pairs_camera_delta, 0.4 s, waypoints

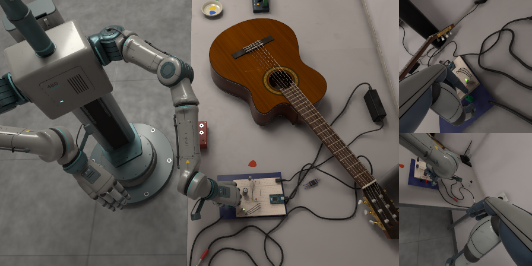R -250 157 924, 8 45 89, 78 53 -34, 93, tips 15 -10 122, 21 103 119, 4 105 123, -13 105 119, -28 101 98. L 100 243 1075, 9 44 89, -100 1 9, 11, tips 15 -27 121, 15 -69 123, 7 -37 86, -8 -32 78, -18 -32 70. Camera 1872, -8 -45 -89

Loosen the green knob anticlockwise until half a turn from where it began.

R: position x=+0 y=+0 z=+0 rotation rx=-0.1 ry=-0.1 rz=+0.0 | L: position x=+2 y=-2 z=+1 rotation rx=+2.9 ry=+14.6 rz=+31.0 grip=-1 thumb thumb_x=+0 thumb_y=+1 thumb_z=+0 index index_x=+0 index_y=+0 index_z=+0 middle middle_x=+0 middle_y=+0 middle_z=+0 ring ring_x=+0 ring_y=+1 ring_z=+0 little little_x=+0 little_y=+0 little_z=+0
